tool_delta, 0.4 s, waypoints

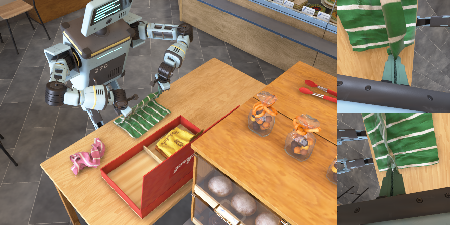R -278 1300 1342, -1 93 38, 68 28 -68, 2. L -82 1308 1544, -20 96 21, -43 -28 86, 2. Base. Camera 1433, -1 69 72, 100 2 0

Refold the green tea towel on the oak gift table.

R486556542505500501498 L487453542494501488498
